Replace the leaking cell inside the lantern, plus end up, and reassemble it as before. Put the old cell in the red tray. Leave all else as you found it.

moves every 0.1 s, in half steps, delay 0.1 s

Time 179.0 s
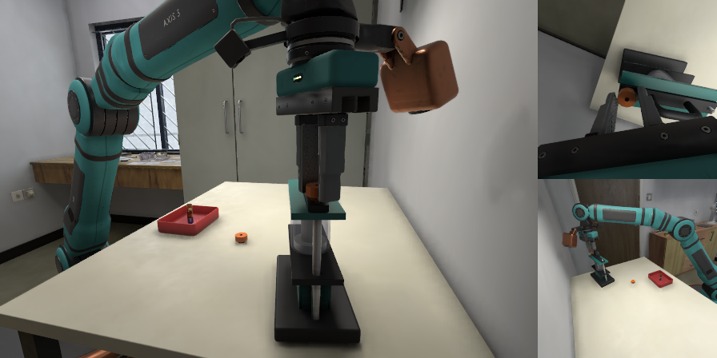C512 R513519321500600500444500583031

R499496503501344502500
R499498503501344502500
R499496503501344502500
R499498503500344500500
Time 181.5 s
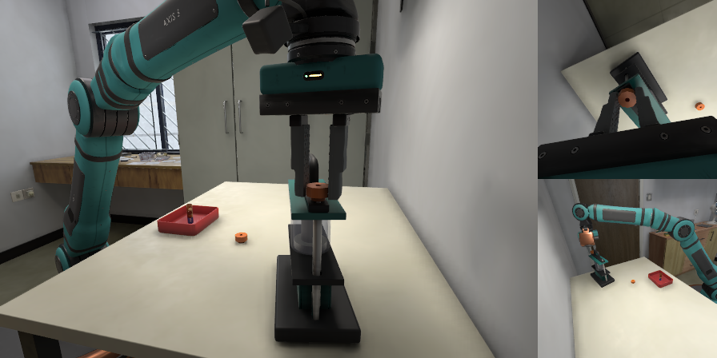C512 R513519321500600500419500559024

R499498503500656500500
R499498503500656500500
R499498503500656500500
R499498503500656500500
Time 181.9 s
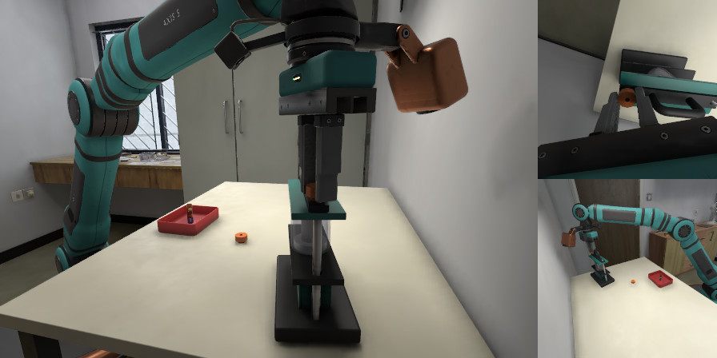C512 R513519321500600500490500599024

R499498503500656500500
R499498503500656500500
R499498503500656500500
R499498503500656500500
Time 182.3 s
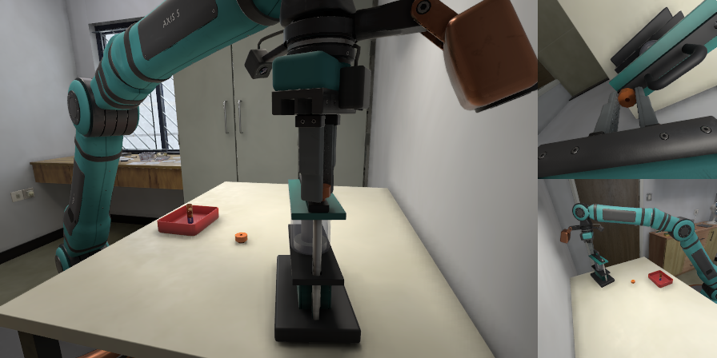C512 R513519321500600500567500574024

R499498503500656500500
R499498503500656500500
R499498503500656500500
R499498503500656500500
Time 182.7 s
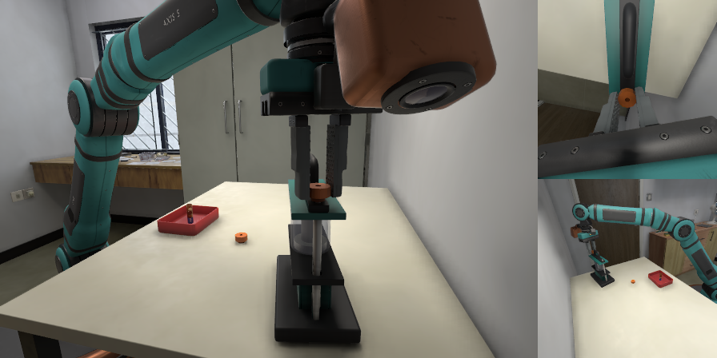C512 R513519321500600500600500500024

R499498503500656500500
R499498503500656500500
R499498503500656500500
R499498503500656500500
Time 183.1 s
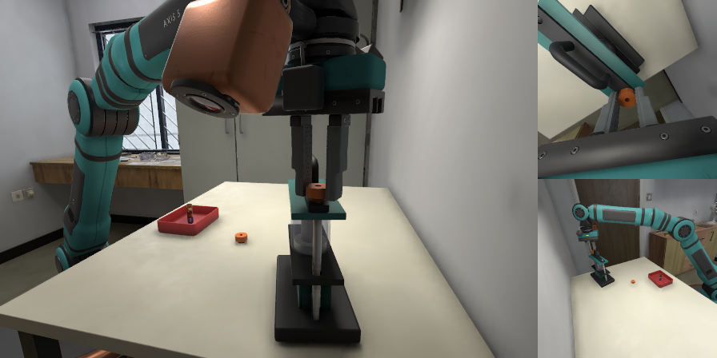C512 R513519321500600500567500426024

R499498503500656500500
R499498503500656500500
R499498503500650500500
R499498503500610500500
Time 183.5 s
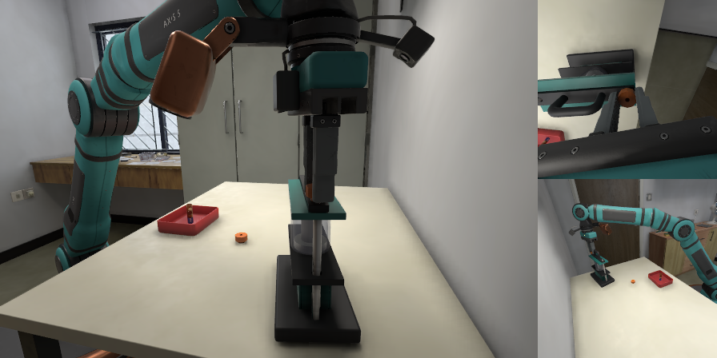C512 R513519321500600500490500401024

R499498503500564500500
hold
hold
hold
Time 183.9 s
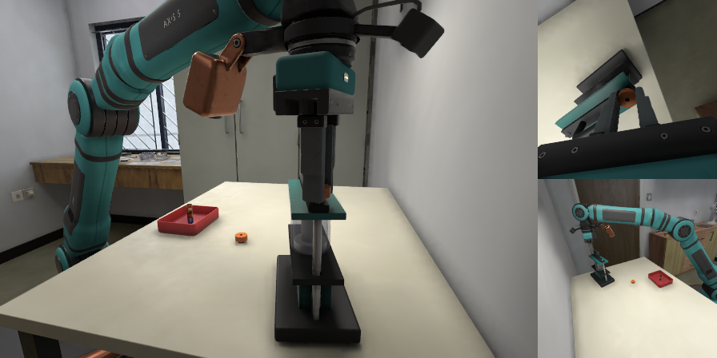C512 R513519321500600500454500411024

hold
R499498503500500500510
R499496503500500500507
hold
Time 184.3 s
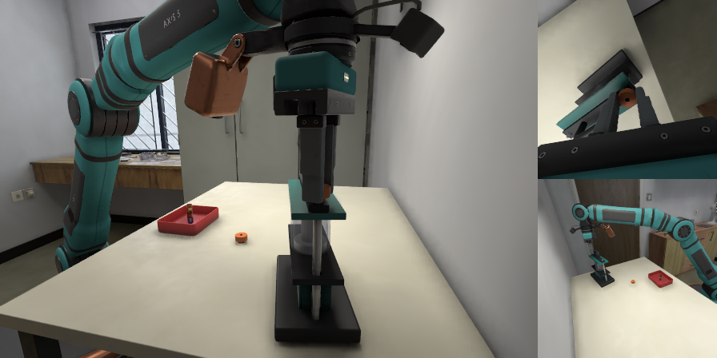C512 R513520321500600501454501411031

hold
R497496502497494499500
R497496502497454499500
R498496504500408500500
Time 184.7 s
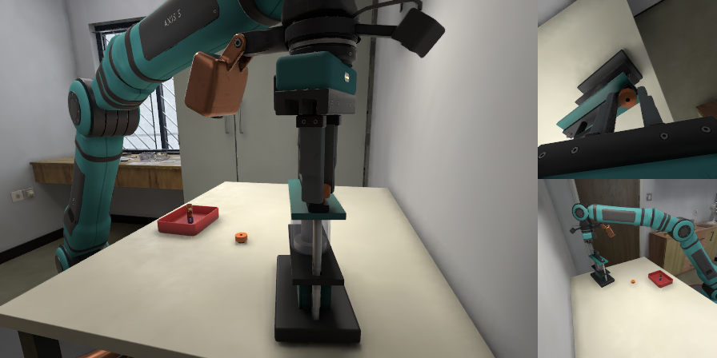C512 R513519321500600500458500409031

R499496503500370500500
R499498503500354500500
R499498503500348500500
R498496504500346500500
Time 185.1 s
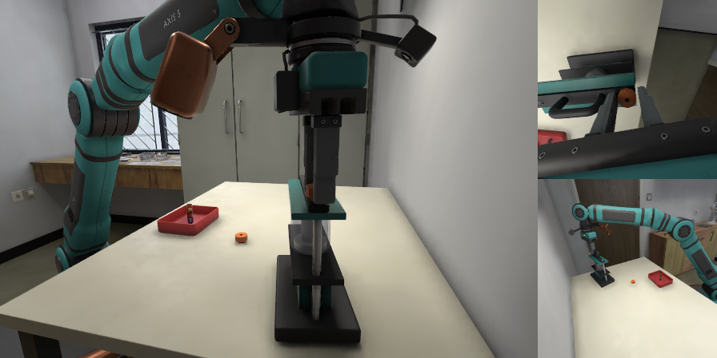C512 R513519321500600500528500404031

R498496504500344500500
R499496503499344498500
R499496503499344498500
R499496503499344498500
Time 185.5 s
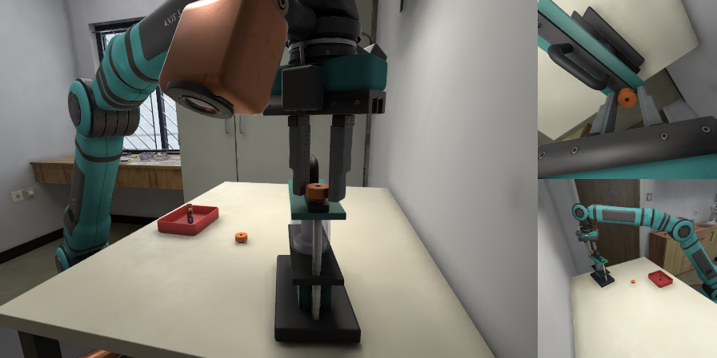C512 R513519321500600501590500456031

R498496504499344498500
R498498504499344498500
R498498504499344498500
R498496501500344500500
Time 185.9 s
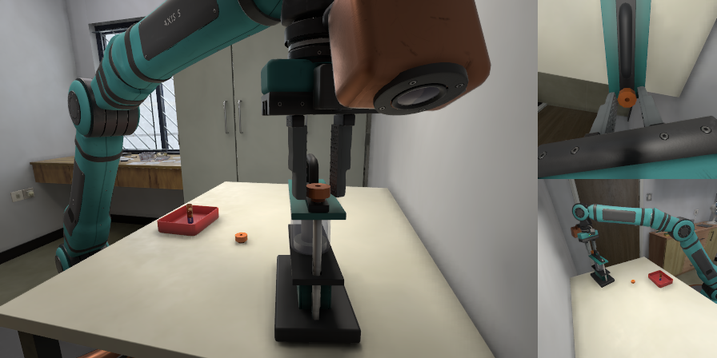C512 R513519321500600500593500538031

R498496501500344500500
R498496501500344500500
R499498503500344500500
R499496503500344500500
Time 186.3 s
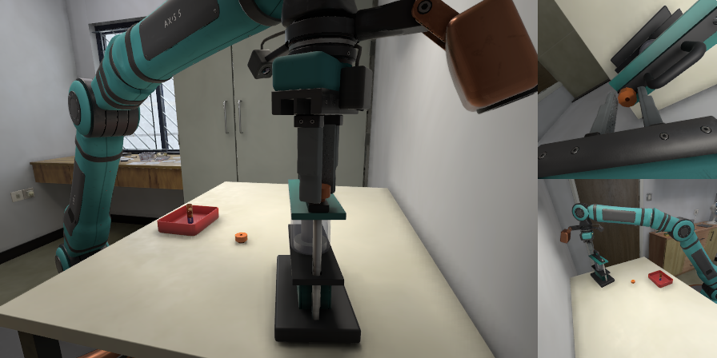C512 R513519321499600500534500594031

R499498503500344500500
R499498503502344499500
R498496504502344499500
R499496503502344499500
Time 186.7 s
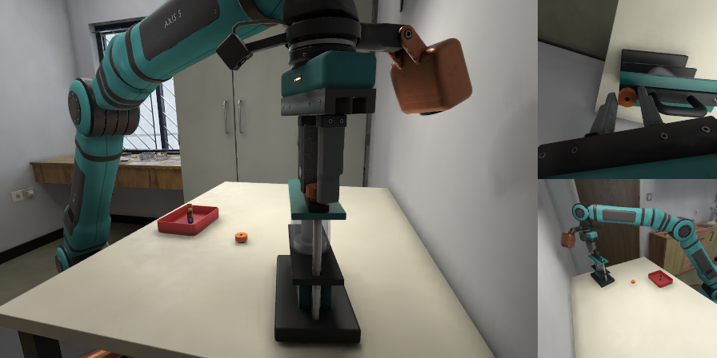C512 R513519321500600500453500588031

R499496503500344500500
R499498503500344500500
R499498503500344500500
R498496501500344500500
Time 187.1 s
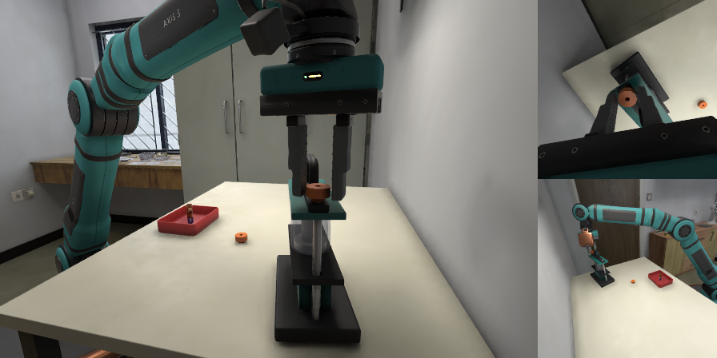C512 R513519321500600500403500524031

R498496501500344500500
R498496501498352501500
R498498504498390501500
hold
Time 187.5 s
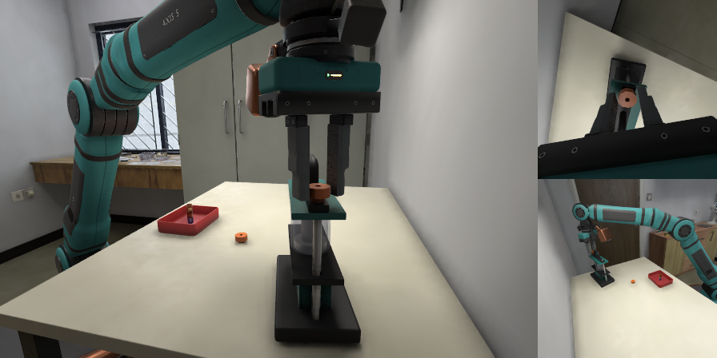C512 R513519321501600500414500448031

R498496504501472502500
R499496503
hold
hold
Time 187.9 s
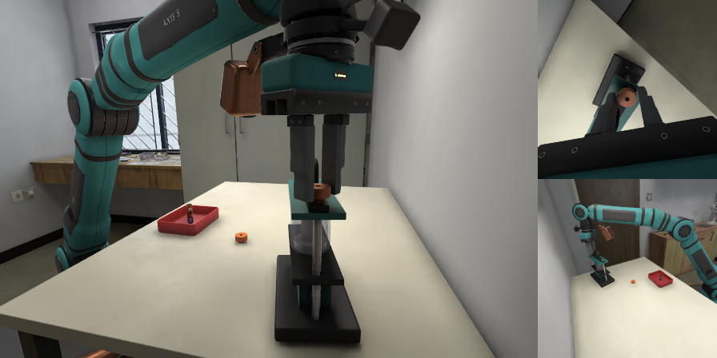C512 R513519321500600500421500438031

hold
R498496504500502500485
hold
hold
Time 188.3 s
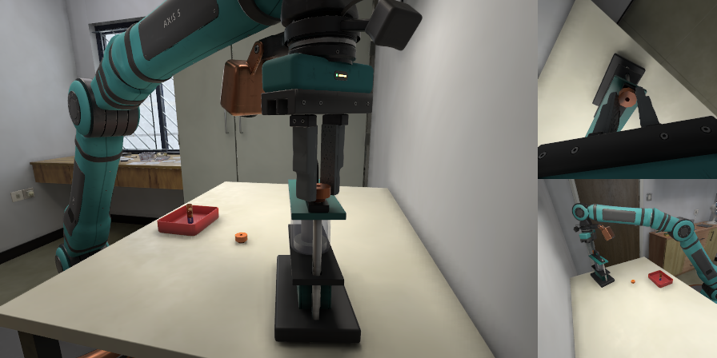C512 R513519321500600501421500439025

hold
R499498503500508500500
R499498503498546501500
R499498503498590501500
R499498503500628500500
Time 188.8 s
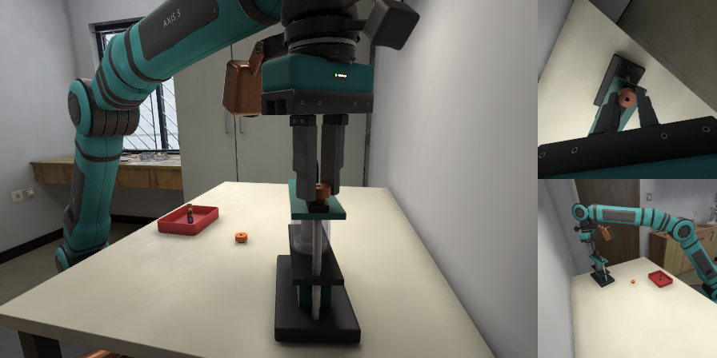C512 R513519321500600500418500443025

R499498503500646500500
R499498503500652500500
R499498503498656501500
R499498503498656501500
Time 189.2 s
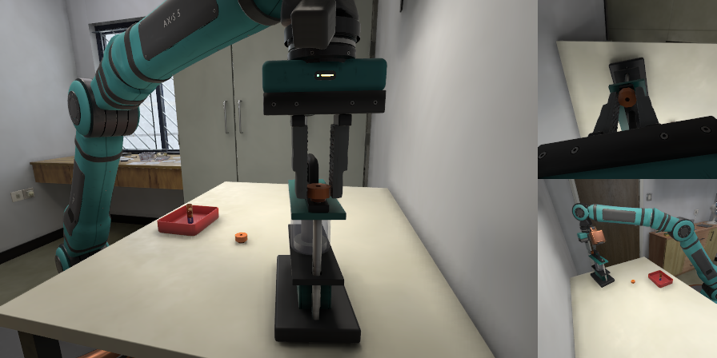C512 R513519321500600500402500521025

R499498503498656501500
R499498503500656500500
R499498503499656498500
R499498503499656498500
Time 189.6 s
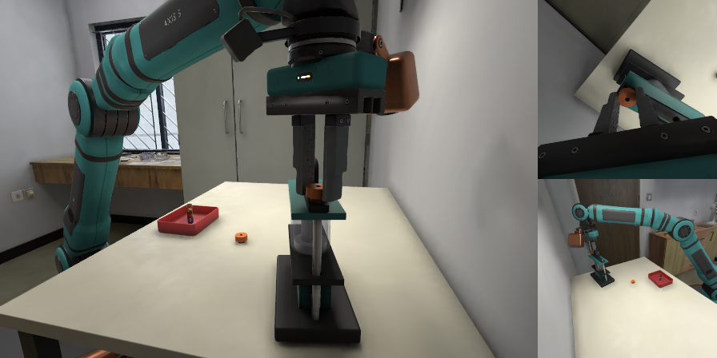C512 R513519321500600500441499581025

R499498503499656498500
R499498503499656498500
R499498503498656501500
R499498503498656501500
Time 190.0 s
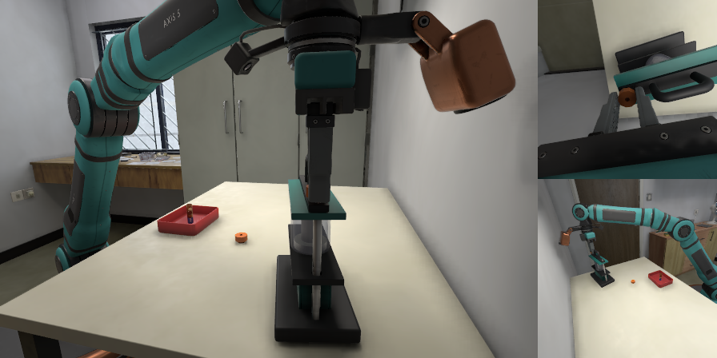C512 R513519321500600501531500595025

R499498503498656501500
R499498503498656501500
R499498503498656501500
R499498503498656501500
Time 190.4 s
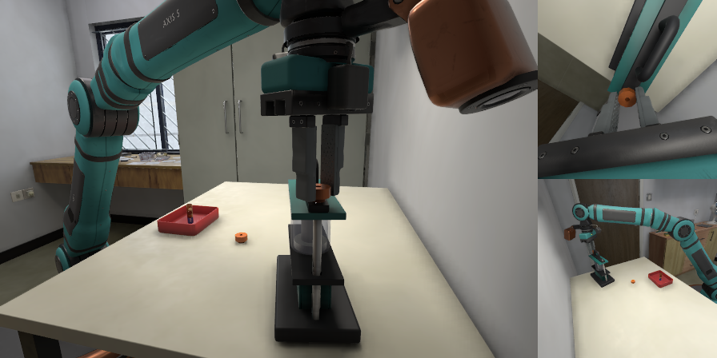C512 R513519321500600500591500541025

R499498503498656501500
R499498503498656501500
R499498503500656500500
R499498503500656500500
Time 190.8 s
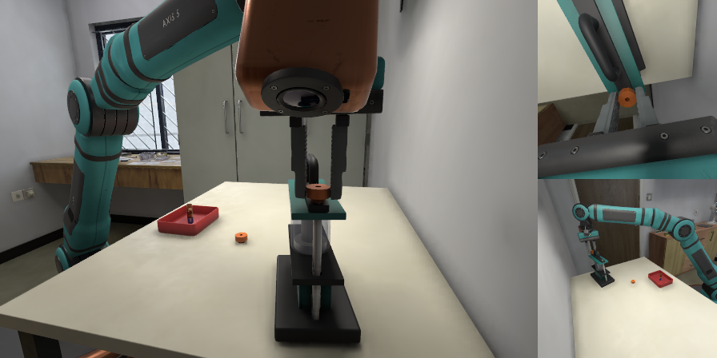C512 R513519321500600500591500459025

R499498503500656500500
R499498503500656500500
R499498503500656500500
R499498503500656500500
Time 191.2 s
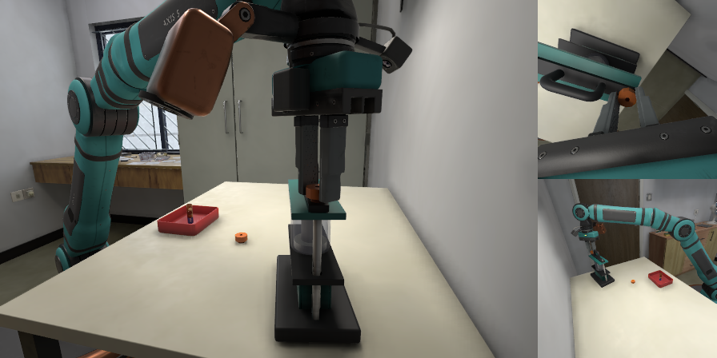C512 R513519321500600500531500405025

R499498503500648500500
R499498503500610500500
hold
R499498503500528500500
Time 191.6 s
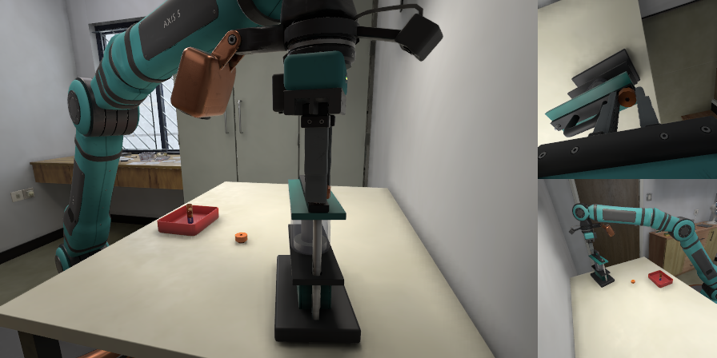C512 R513519321500600500460500408025

hold
hold
hold
hold
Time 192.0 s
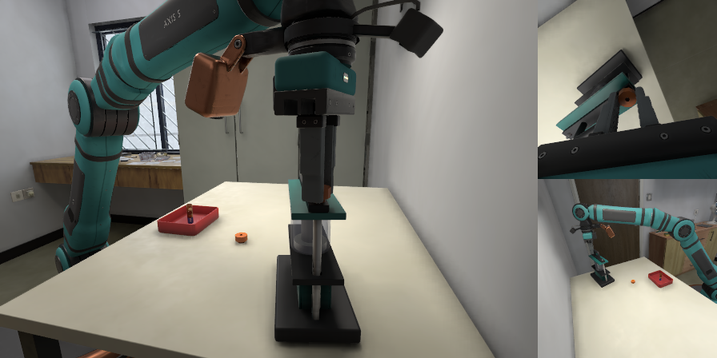C512 R513519321500600500453500412025

R499498503500500500510
R499498503500500500506
hold
hold
R498496504500492500500
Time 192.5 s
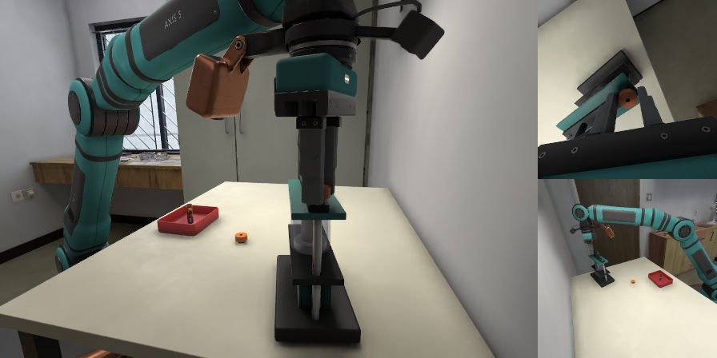C512 R513520321500600500453500412031

R498496504500454500500
R498496504500408500500
R498496501500370500500
R498496501500352500500
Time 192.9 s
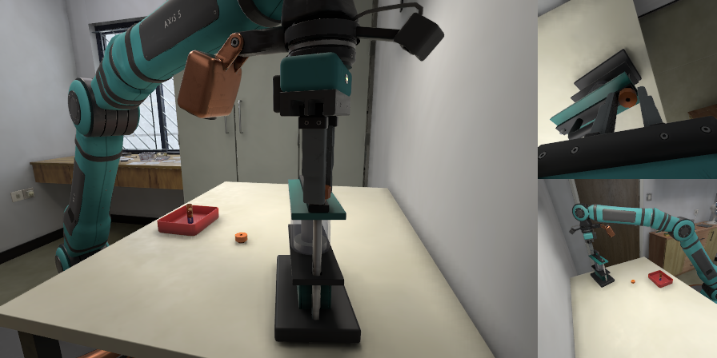C512 R513520321500600500478500402031

R499496503500346500500
R499496503500344500500
R498496504500344500500
R498498504500344500500
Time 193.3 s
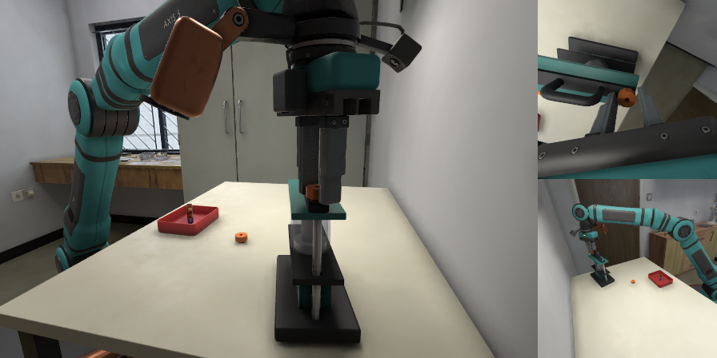C512 R513520321500600500548500412031

R498498504499344498500
R499496503499344498500
R499496503499344498500
R499496503499344498500
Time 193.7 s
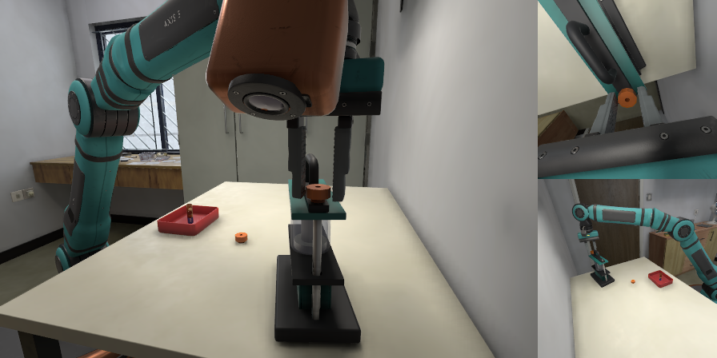C512 R513520321500600500599500487031

R499498503500344500500
R498496504500344500500
R497496502500344500500
R498496501500344500500
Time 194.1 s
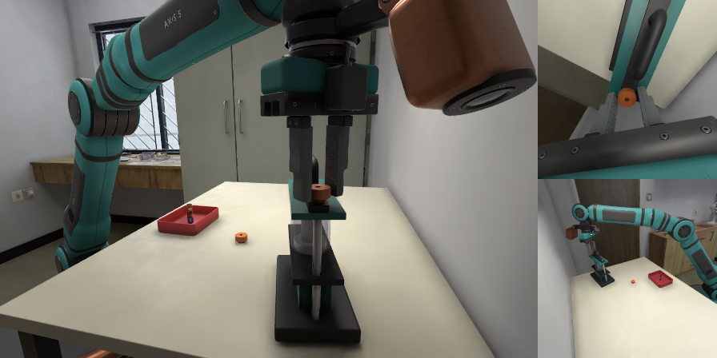C512 R513520321499600500576500565031

R498496501500344500500
R499498503502344499500
R499498503502344499500
R498496504502344499500
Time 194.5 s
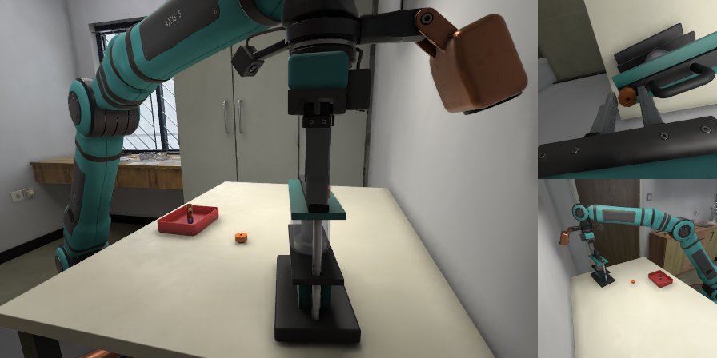C512 R513520321499600500503500600031

R499496503500344500500
R499496503500344500500
R499498503500344500500
R499498503500344500500
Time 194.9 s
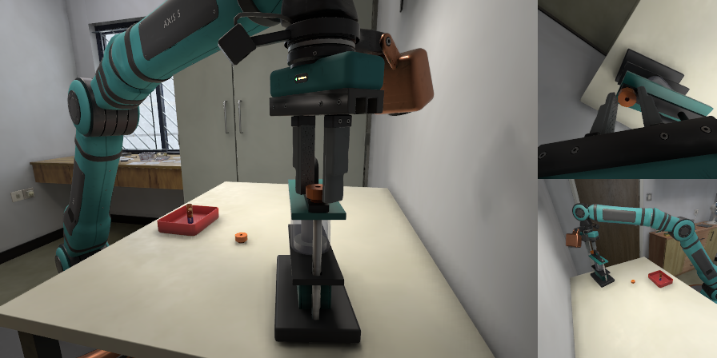C512 R513519321500600500428500569031

R499498503500344500500
R499496503500344500500
R499496503501344502500
R497496502501352502500
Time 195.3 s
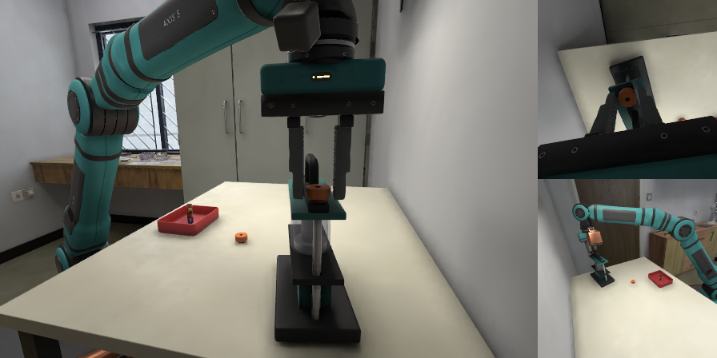C512 R513520321501600500400501492031

R498498501501392502500
R499498503500436500500
hold
R498496504
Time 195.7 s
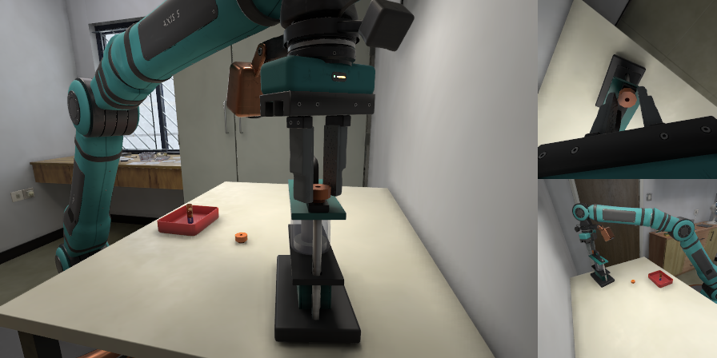C512 R513520321500600500420500440031

hold
hold
R499496503498500501485
R499498503
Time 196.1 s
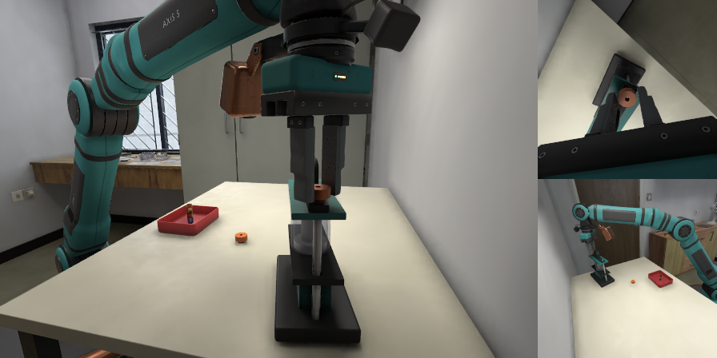C512 R513520321500600500421500438031

hold
hold
R499498503500508500500
R499498503500548500500
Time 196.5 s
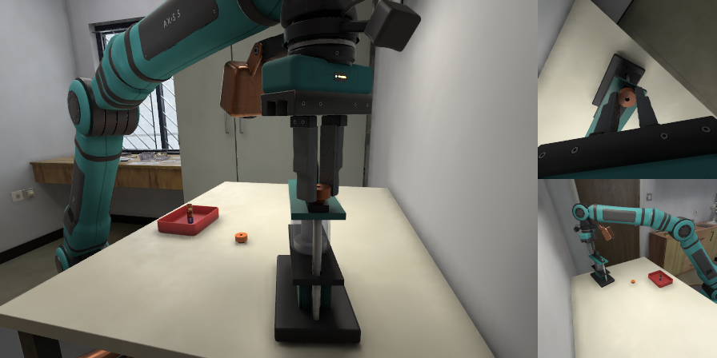C512 R513520321500600500421500439024

R499498503500592500490
R499498503500630500500
R499498503500646500500
R499498503500652500500
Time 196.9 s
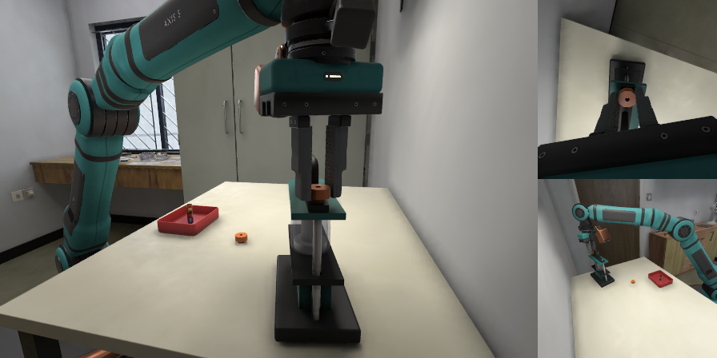C512 R513520321500600500400500490024

R499498503500654500500
R499498503500656500500
R499498503500656500500
R499498503498656501500
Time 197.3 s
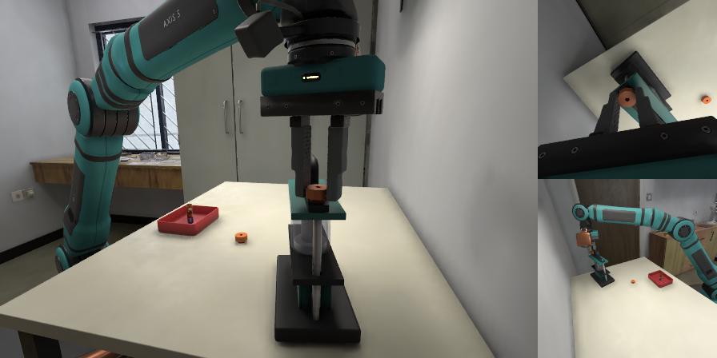C512 R513520321500600500426500567024

R499498503498656501500
R499498503498656501500
R499498503500656500500
R499498503500656500500
